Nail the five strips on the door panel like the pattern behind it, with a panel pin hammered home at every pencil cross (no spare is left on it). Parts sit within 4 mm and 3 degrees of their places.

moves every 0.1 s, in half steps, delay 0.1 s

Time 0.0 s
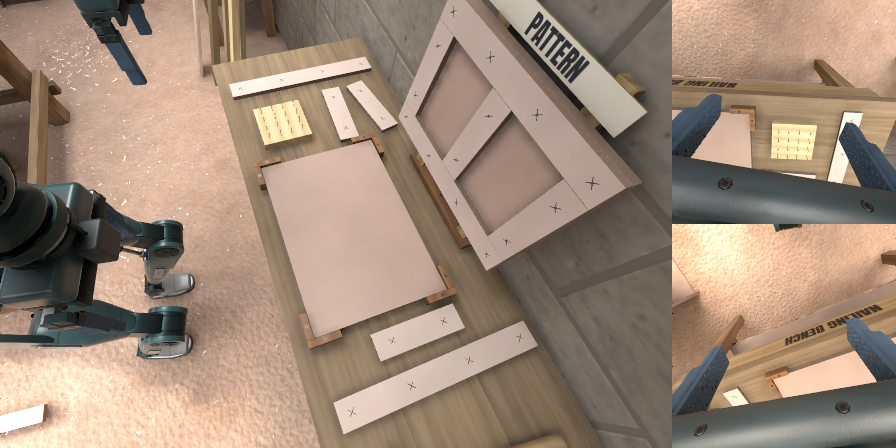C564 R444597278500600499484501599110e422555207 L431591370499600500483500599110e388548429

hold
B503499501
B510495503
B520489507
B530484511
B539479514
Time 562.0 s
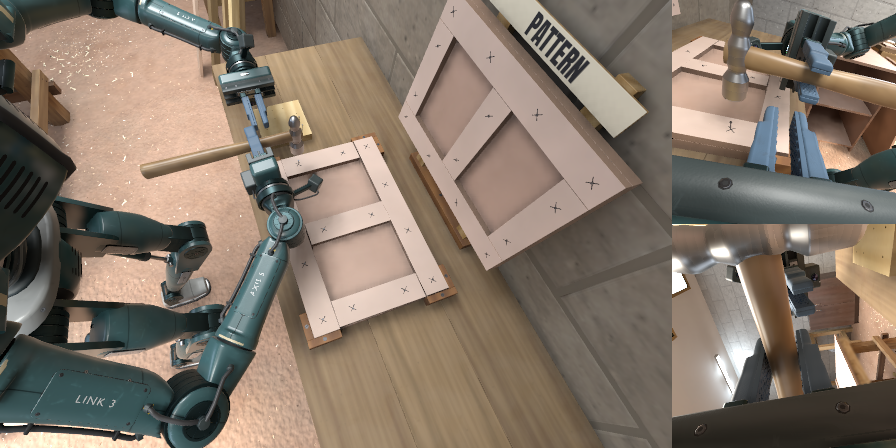C564 R468615359459492591509599513023e461629240 L471632370533517407406499466013e382604436

R505552509491502509500
R486350472539488469500
R495454489509498491500
R510652530459514531500
R512604528466512528500
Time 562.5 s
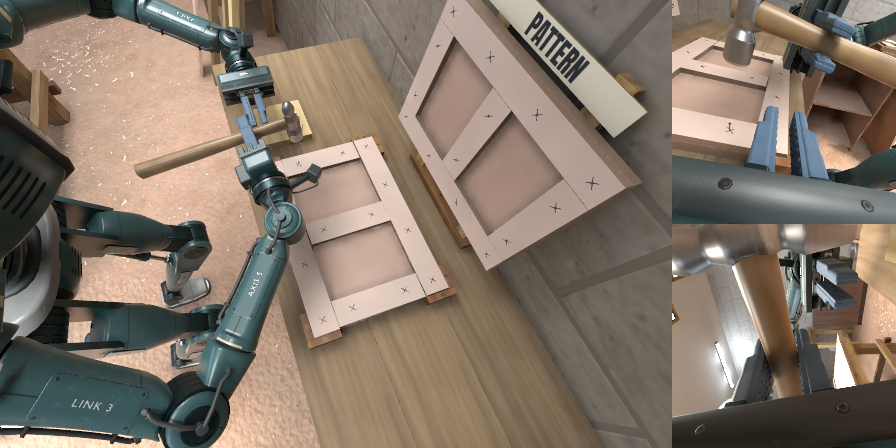C564 R470633362464502593498600497023e460631241 L471632370533517407406499466013e382604436

R501428504500502500500
R497408492507498495500
R497458495505498495500
hold
R500498502
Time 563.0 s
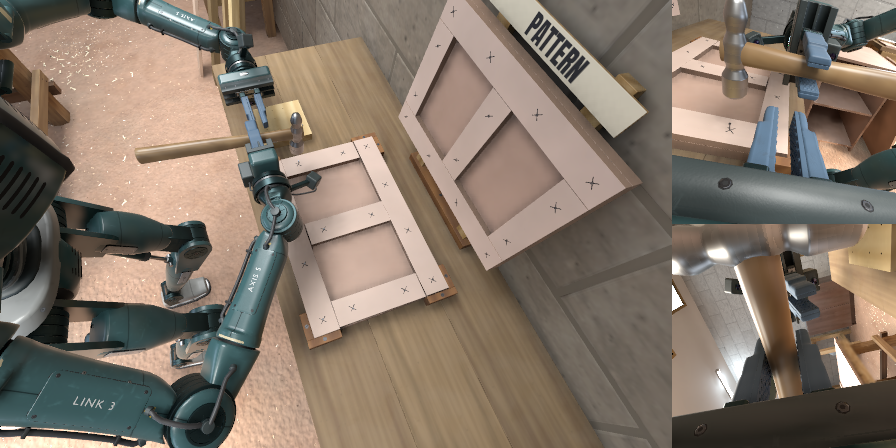C564 R470622362465502594498600497023e463626240 L471632370533517407406499466013e382604436

R498490498503498496500
R488440482518486490500
R484420471524480487500
R501562508488496512500
R518696541453514536500
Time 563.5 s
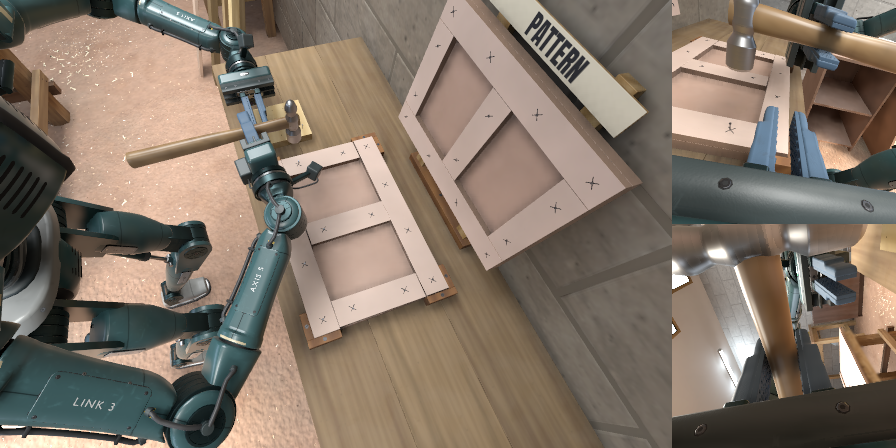C564 R468612359456495590503600507023e463626241 L471632370533517407406499466013e382604436

R503556510488504510500
R485352466538488473500
R495462489507498493500
R513654534460514525500
R505552511489504509500
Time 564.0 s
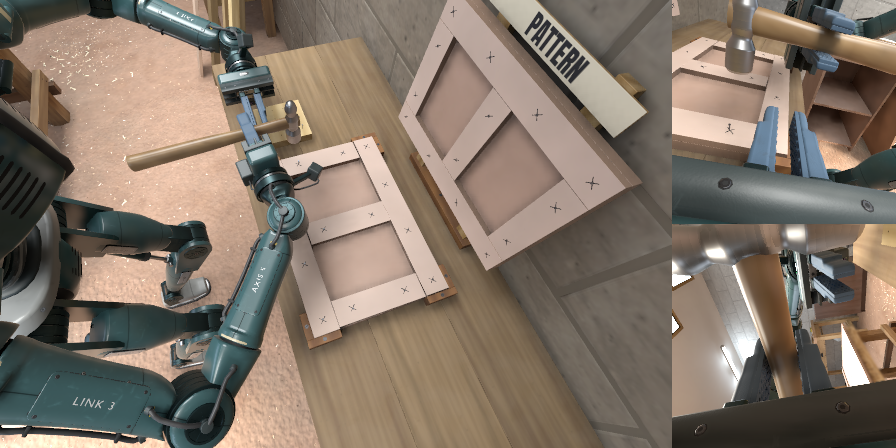C564 R469626362460501591495600496023e462628243 L471632370533517407406499466013e382604436

R485352466538486473500
R495464489507496493500
R513654534460514525500
R505552511489504509500
R485352466538486473500
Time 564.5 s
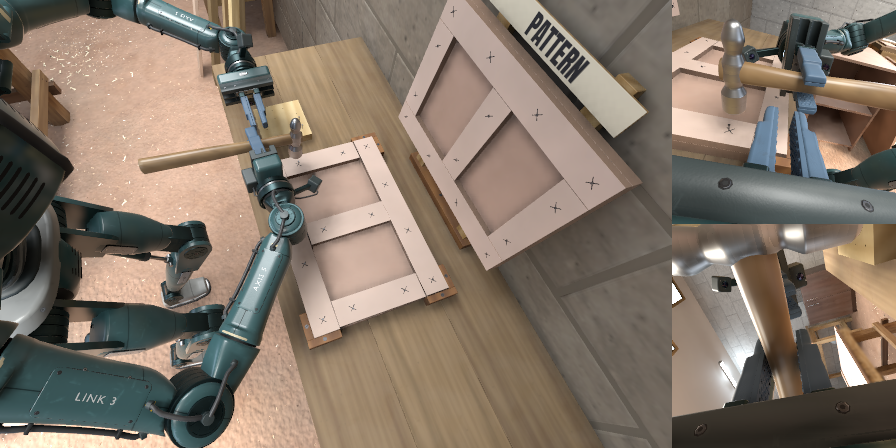C564 R470634364462505592490599491024e462629243 L471632370533517407406499466013e382604436

R493460489507496493500
R513656534460514525500
R505550511491504509500
R485352466538488473500
R495464489505498493500
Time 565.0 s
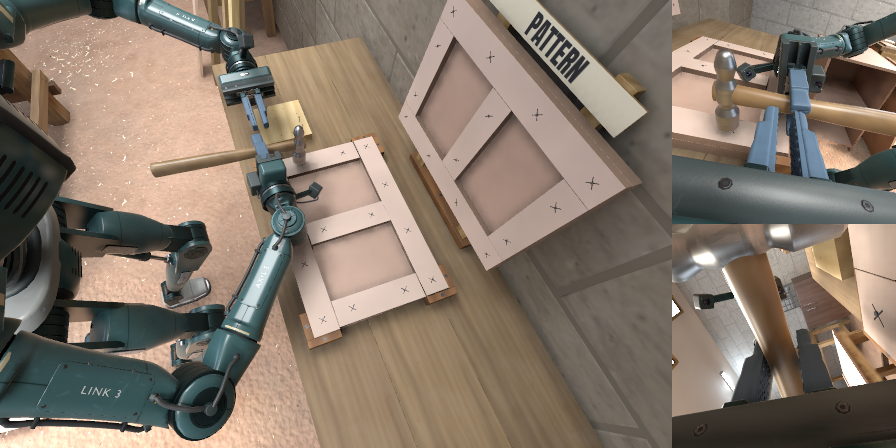C564 R469624362459499591495600499023e463627241 L472632371533517407406499466013e382604436

R513656534460512525500
R505552511489502509500
R482352467538486473500
R493460489507498493500
R514656532460514525500
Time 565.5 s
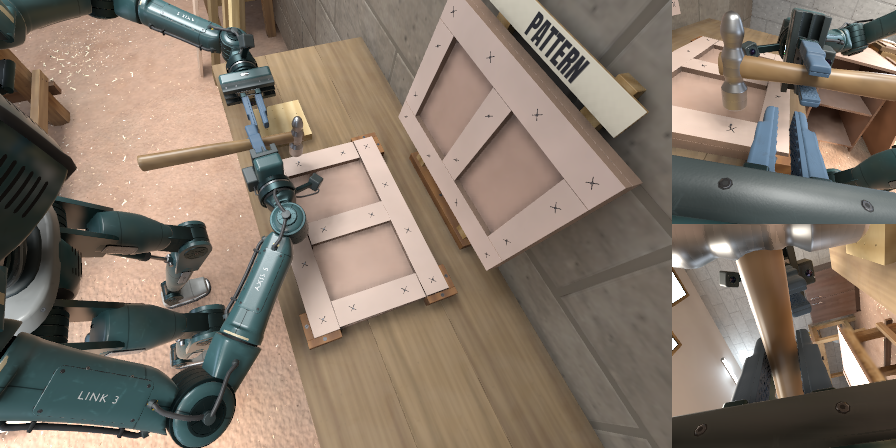C564 R468619360458498591499600501023e463626241 L471631370533517407406499466013e382604436

R505552511491504509500
R485350466538486473500
R493462489507496493500
R513656534460514525500
R505550511489504509500
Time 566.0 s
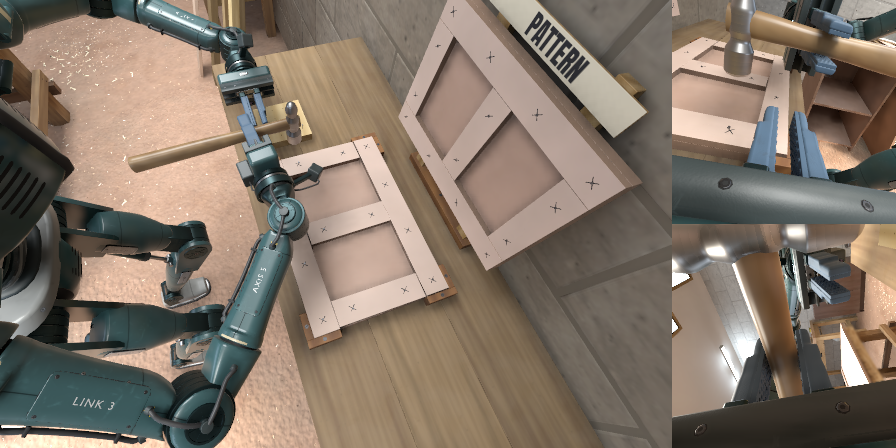C564 R470634363461505592490599490023e462628243 L471632370533517407406499466013e382604436

R485346466540486473500
R494458487511496491500
R513656536458514526500
R511600534465514521500
R498420502501502492500
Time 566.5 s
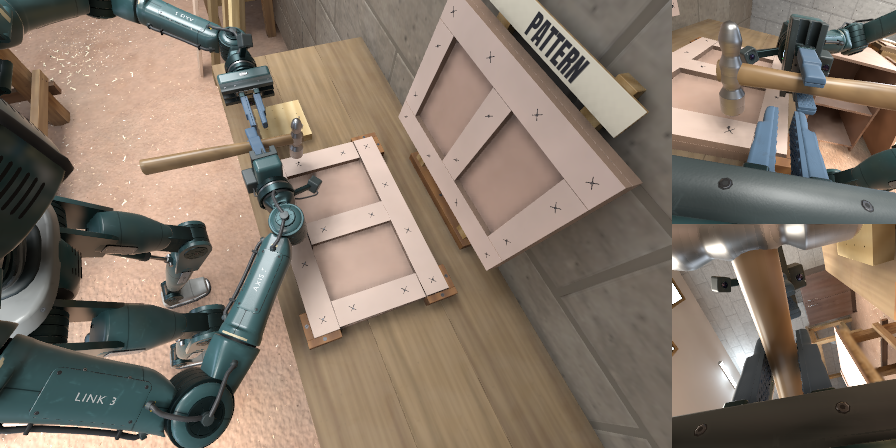C564 R470636365462507592488599488025e463627244 L471632370533517407406499466013e382604436

R491398489510496487500
R497454495
hold
hold
R491452477519494491500
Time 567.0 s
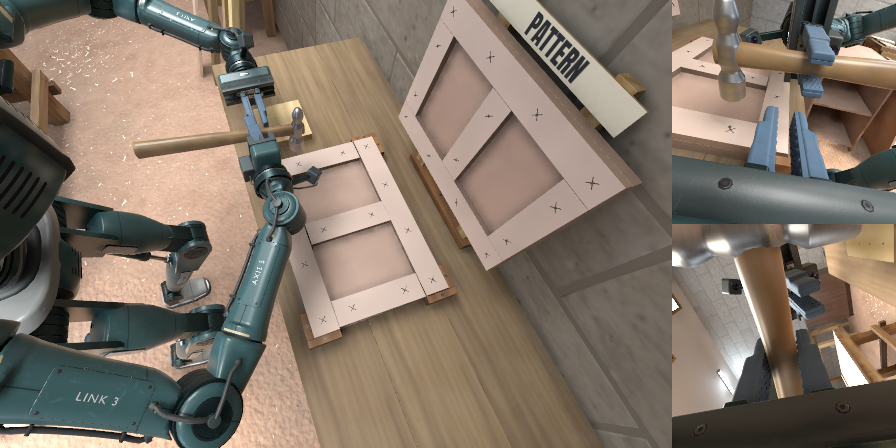C564 R469621363462505592494599492023e466623241 L471632370533517407406499466013e382604436

R489434464530488488500
R506570501490500511500
R521694539453514534500
R503548510489504509500
R483354465538490471500
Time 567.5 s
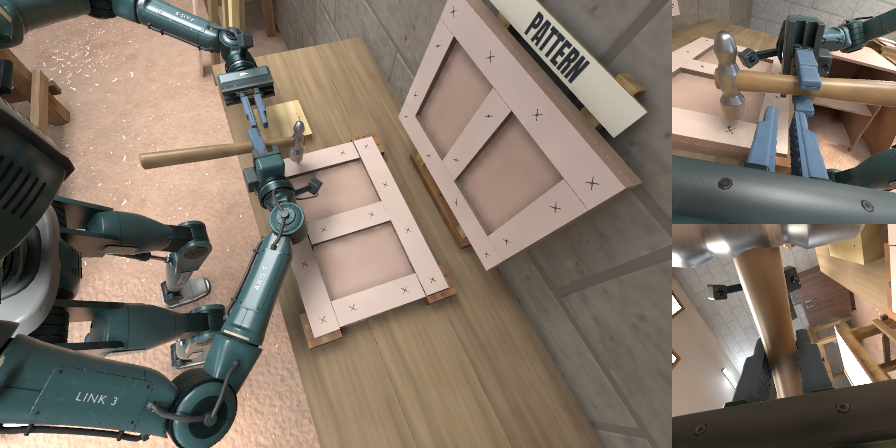C564 R470635364462507592486598486025e463627242 L471632370533517407406499466013e382604436

R496462487507498493500
R514646532462510523500
R504550513491502509500
R484356468538490473500
R494462487507498493500
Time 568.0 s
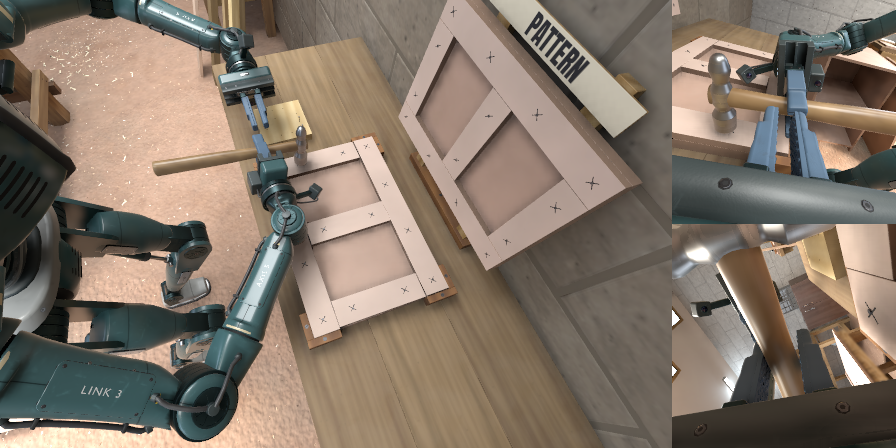C564 R469625362460501592491599495024e464626240 L472632371533517407406499466013e382604436

R514648532460510525500
R505544511491502509500
R484358468538490473500
R495466489507498493500
R515650534460512525500
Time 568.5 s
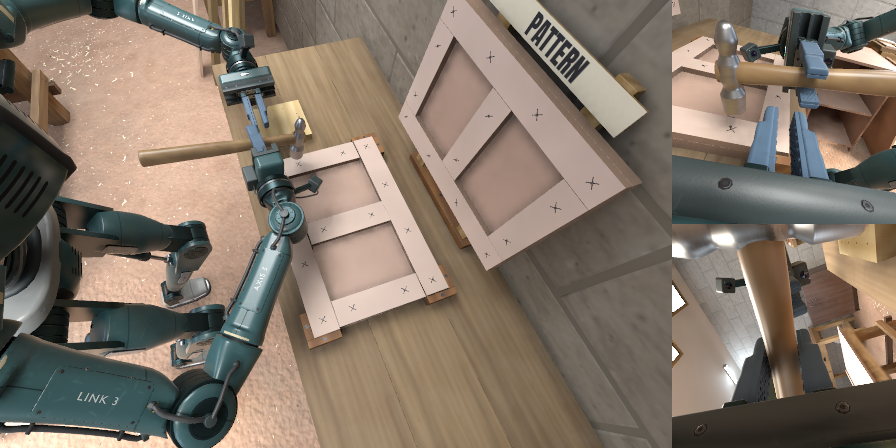C564 R468616360458497591497600502023e464625240 L471631370533517407406499466013e382604436

R505544511491502509500
R483354465538488473500
R494466487507498493500
R514646532462512523500
R505546511491502509500
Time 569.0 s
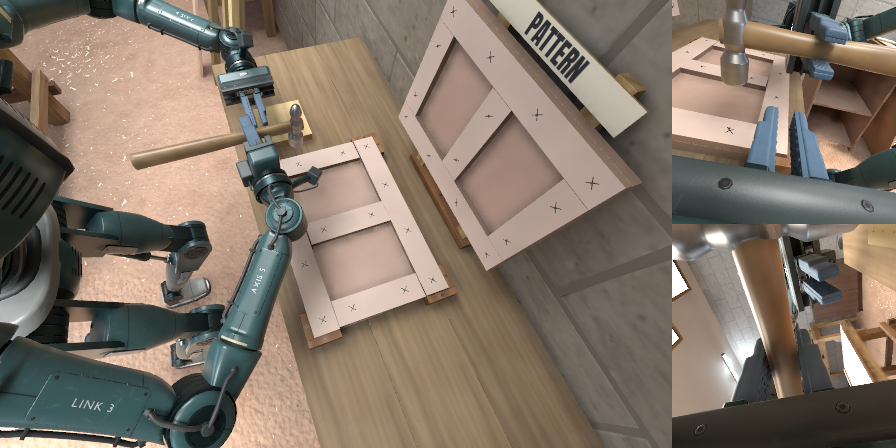C564 R469628362461504592491599491023e463627243 L471631370533517407406499466013e382604436

R485354466538488473500
R495462489507498493500
R513646534462512523500
R505544511493502509500
R485358466538488473500
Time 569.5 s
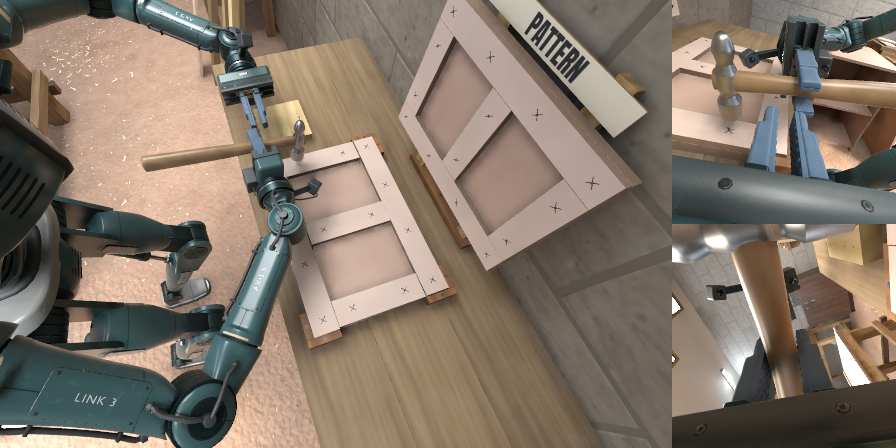C564 R470636364462507592486598486025e463627242 L471632370533517407406499466013e382604436

R496464487505498493500
R514644532462512523500
R505546511491502509500
R483352465538488473500
R494460487507498493500
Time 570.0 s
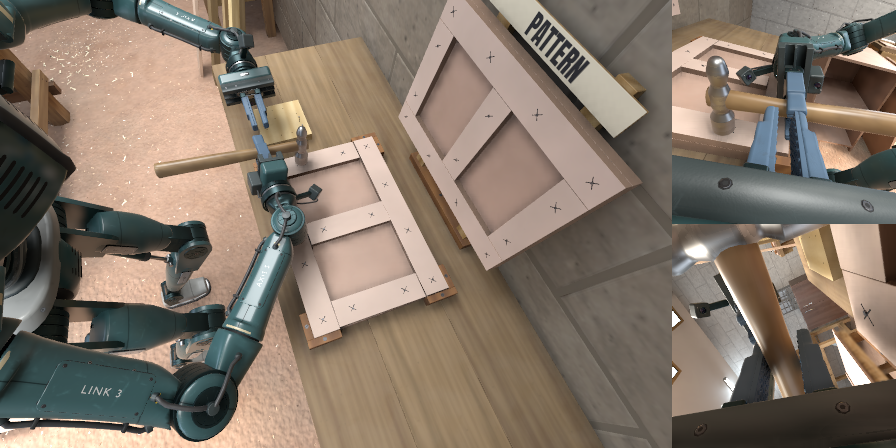C564 R470626362460502592490599494024e464625240 L471632371533517407406499466013e382604436

R513648536460512523500
R509592534470512514500
R492416499505502480500e522468485
R486396484513498482500e517470478
R495452493508498489500
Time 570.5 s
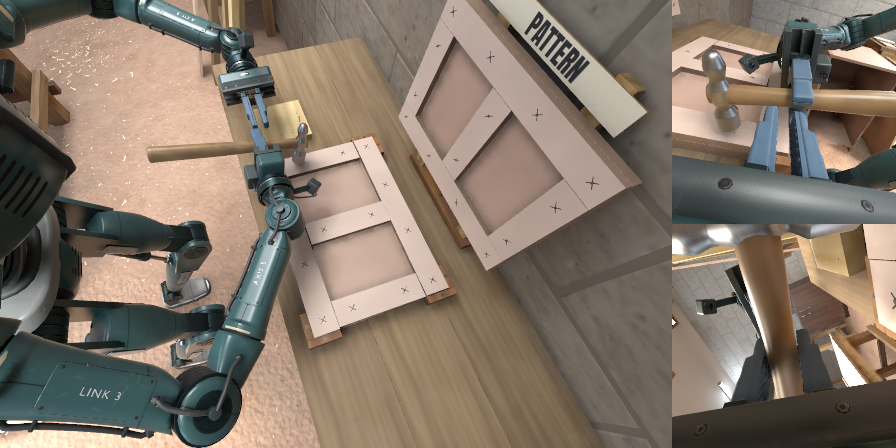C564 R469623363463508593494599489023e467622240 L471632370533517407406499466013e382604436

hold
hold
R489450474521492493500
R485434460531488492500
R503568496492500515500
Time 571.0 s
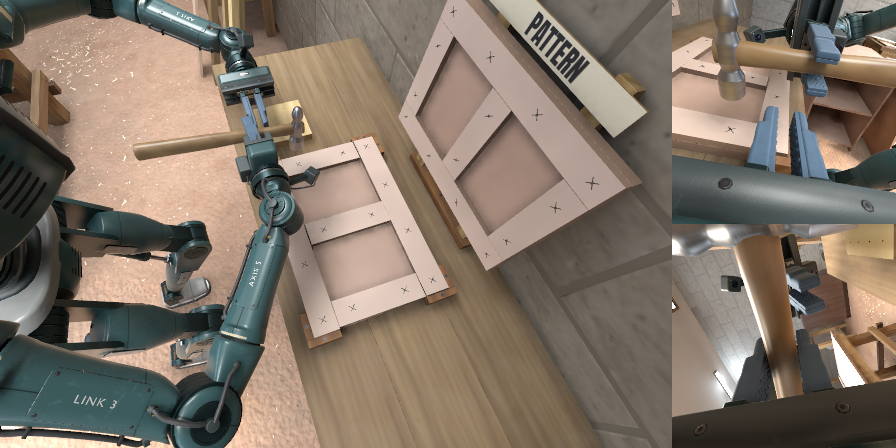C564 R467614359459498591498600502023e464624238 L471632370533517407406499466013e382604436

R518692541453512534500
R502550512489502509500
R483354465538490473500
R494460487507498493500
R513646534462510523500
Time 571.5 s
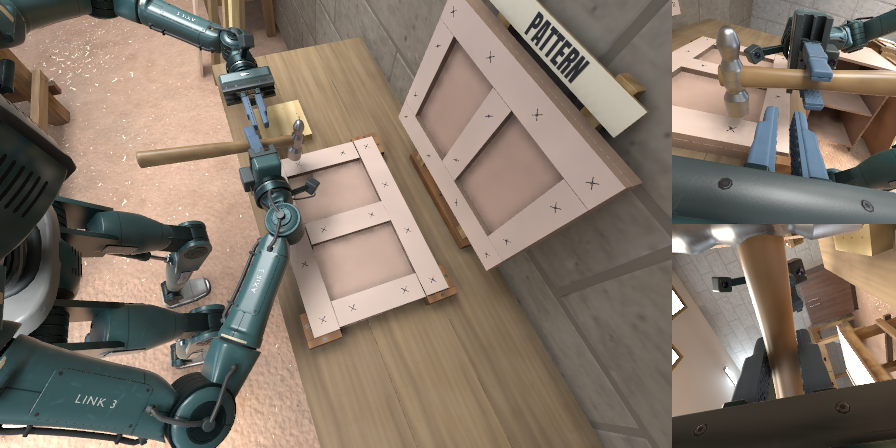C564 R468621360460502592494600495023e464625239 L471631370533517407406499466013e382604436

R504544513491502509500
R485356466538490473500
R496462487507498493500
R513648534460510523500
R504544513491502509500
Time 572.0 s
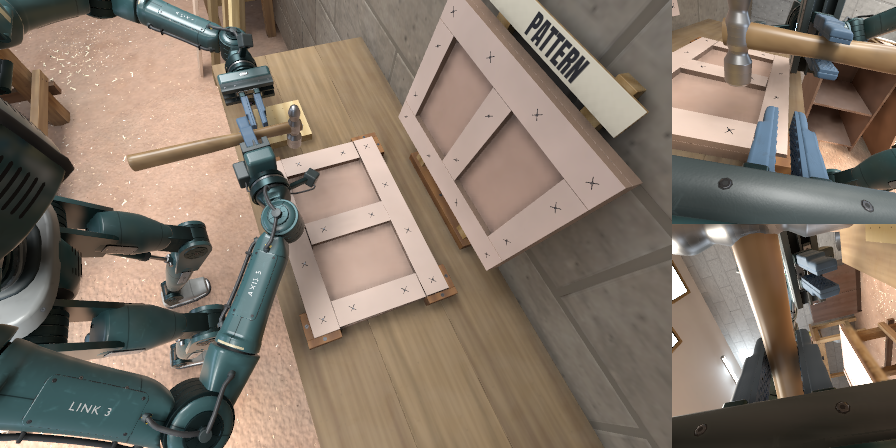C564 R468627361461505592490599490023e463626241 L471631370533517407406499466013e382604436

R483358465538490475500
R494462487507498493500
R515648534462510523500
R504546513491502509500
R483356465538490473500
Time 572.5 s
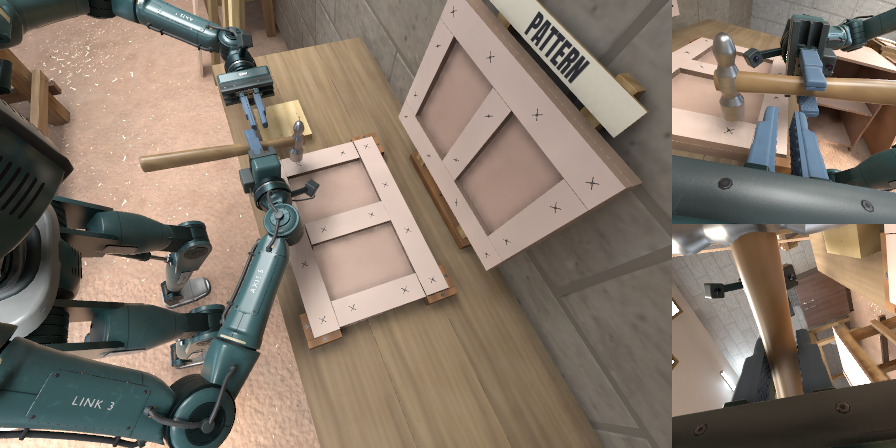C564 R469636364462509592485598485025e463627241 L471632370533517407406499466013e382604436

R494462487507498493500
R516646532462510523500
R505544511491502509500
R483352465538490473500
R493462489505498493500
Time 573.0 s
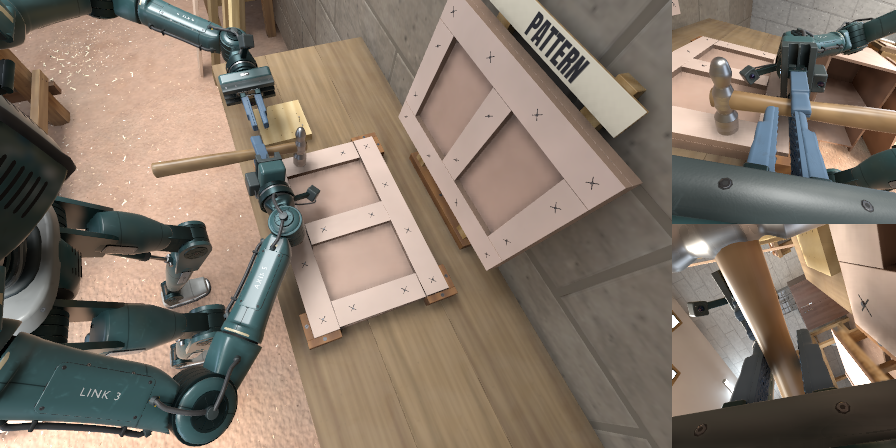C564 R468626361460503592490599493024e464625238 L472632371533517407406499466013e382604436

R515648534460510523500
R505544511493502509500
R483354463540490473500
R494462487505498491500
R515644534461510521500
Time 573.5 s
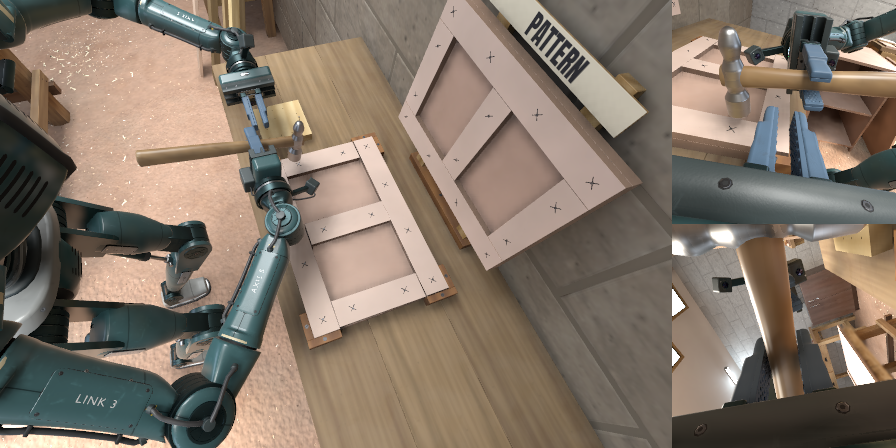C564 R468621360460502592494600495023e464624239 L471631370533517407406499466013e382604436

R504546513491502509500
R483358465538490473500
R494464487507498493500
R515646534462510523500
R504548513491502509500
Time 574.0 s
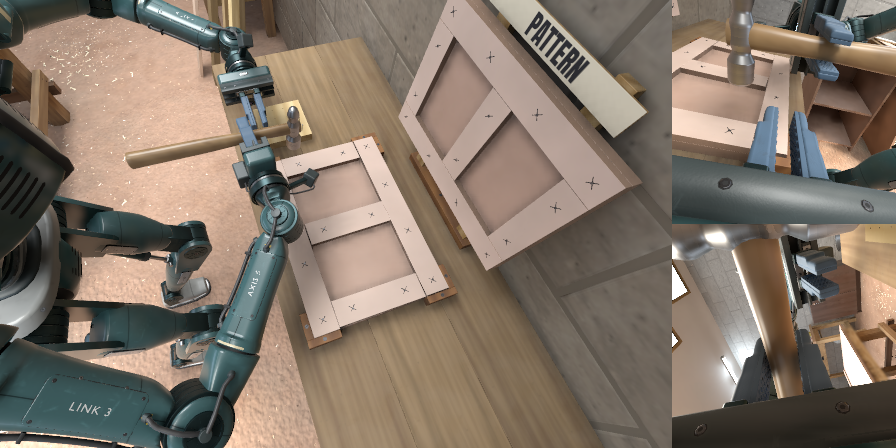C564 R468628361461505592490599490023e463626242 L471631370533517407406499466013e382604436

R483356463538490473500
R494460485507498493500
R516642532462510523500
R504542513491502509500
R483356465538490473500
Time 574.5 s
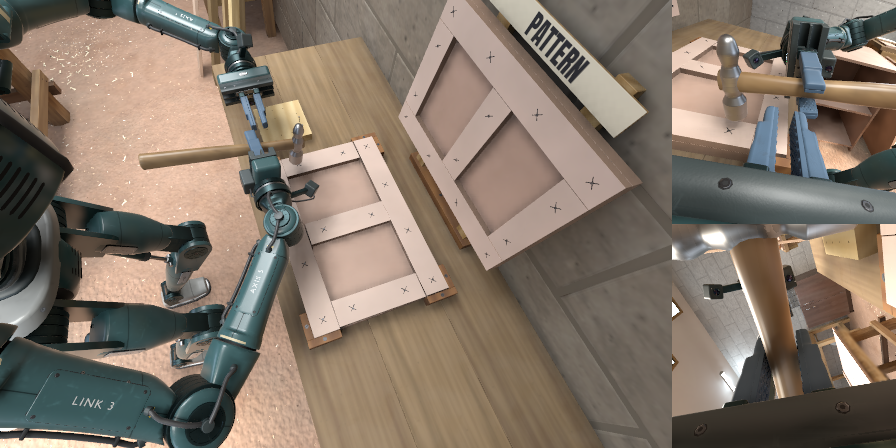C564 R469636364462508592485598486024e463627241 L471632370533517407406499466013e382604436

R494460487507498493500
R515650536458512522500
R507588533470510510500
R490416499508502475500
R486392484513498478500
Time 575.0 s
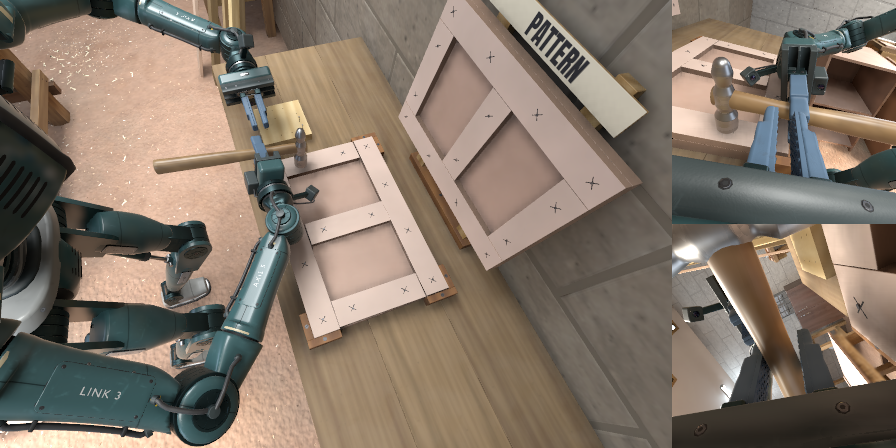C564 R468627363464510593492599486024e466622240 L471632370533517407406499466013e382604436

R493450493
R500496500502498498500
hold
hold
R492452485521490497500
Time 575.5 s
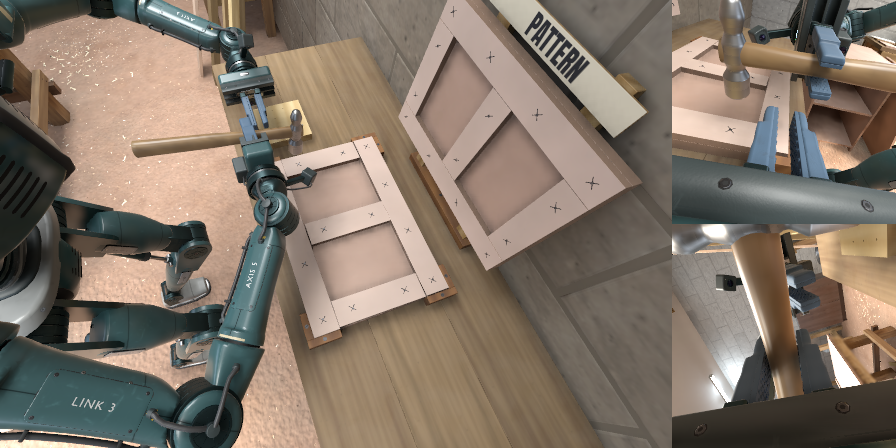C564 R467621362464509593497599489023e467620239 L471632370533517407406499466013e382604436

R489436474533482499500
R505568509496496518500
R518694543455512532500
R503546510491502507500
R485356464536490475500
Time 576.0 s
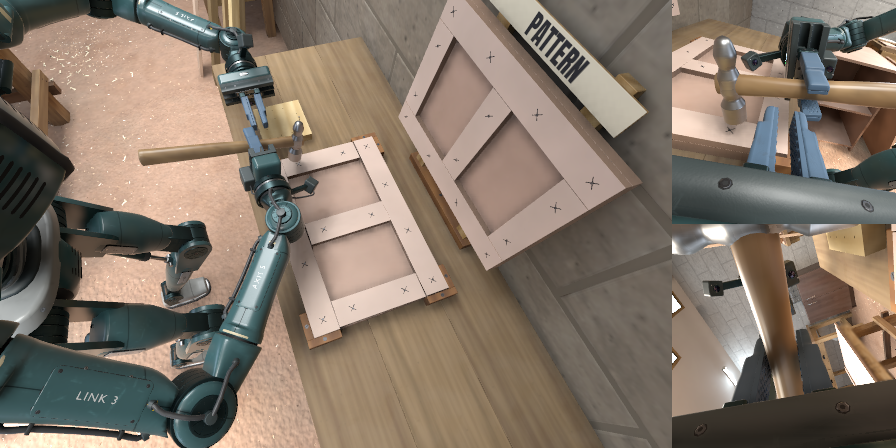C564 R468636365460508591485598485024e463627243 L471632370533517407406499466013e382604436

R496464487505498495500
R513648534461510521500
R504546513493502507500
R485356466538490475500
R494462487507498493500
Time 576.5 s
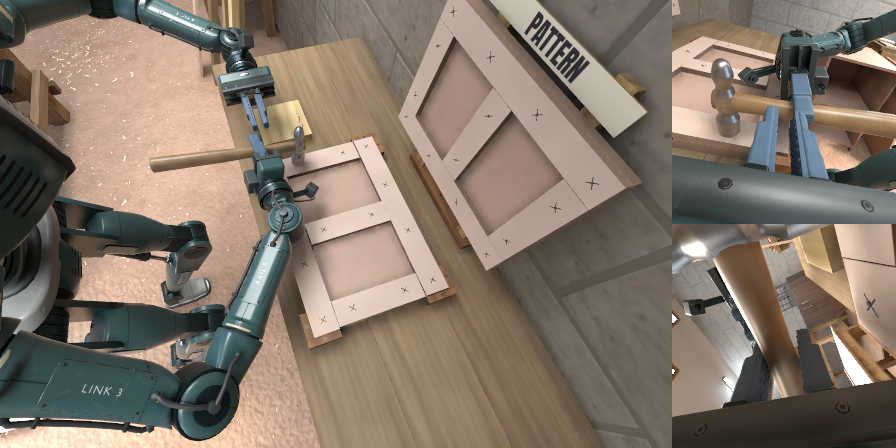C564 R467626362459501591489599494024e464625240 L472632371533517407406499466013e382604436

R513650534461510521500
R504550513491502509500
R485354466538490477500
R494460487507498493500
R513656538459512520500
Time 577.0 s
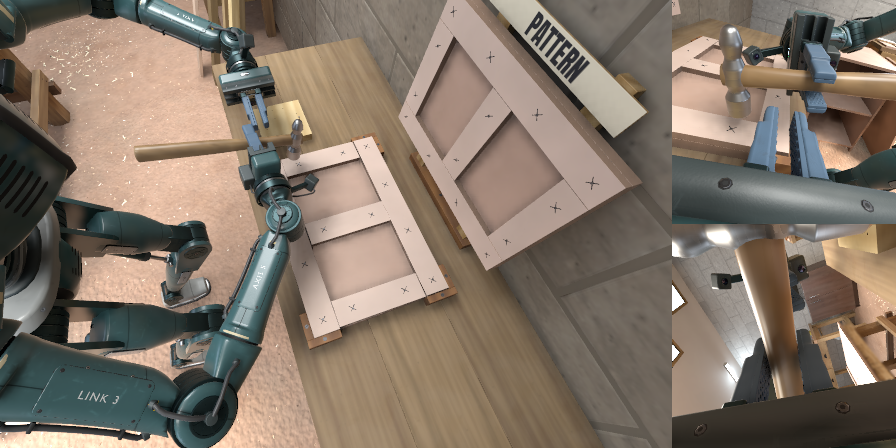C564 R466616360457497590495600501023e464625240 L471631370533517407406499466013e382604436

R507592533470510510500
R488416498505502477500
R486392484513498480500
R493452493508498489500
hold
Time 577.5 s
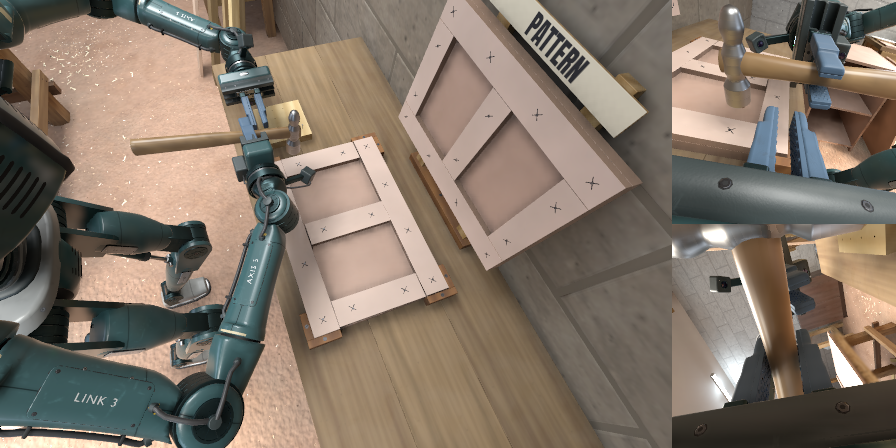C564 R466621363462509592497599489023e468620240 L471632370533517407406499466013e382604436

hold
R512492502507498495500 L496496497494500513527
R523486505513498492500 L492492497488498529500
R525486506516496490500 L491488495482498542500
R520486505513498492500 L489484494479496552500e503482506
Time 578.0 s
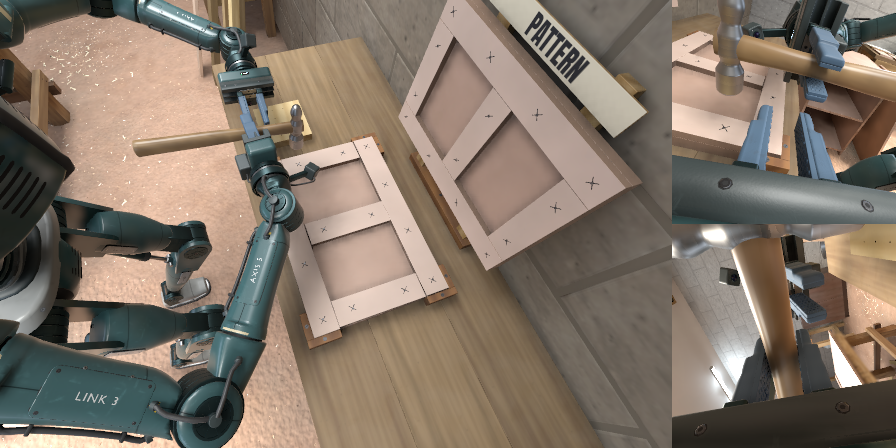C564 R469619364460504592500600496023e466623243 L470631370532516406407484466031e382603437

R514490504509500495500 L487482492476496559500e503480506
L487482492475496561500e501486504
L487482492475498561500e499486504
L487484494473496561500e499486504
L487482492473496561500
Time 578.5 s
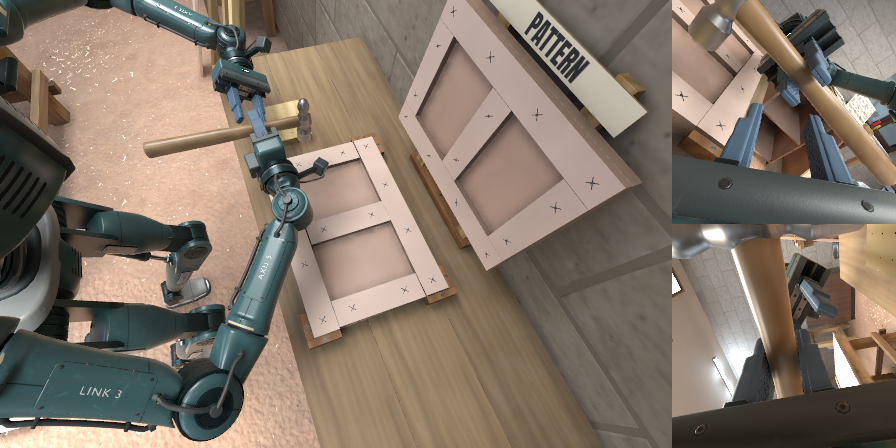C564 R471618365460500592502600501023e466624244 L467626368528510405433431473040e382598438

L487482492475496561500
L489482492475496561500
L489484490475496561500
L493484479476498555500
L499486465479498546500
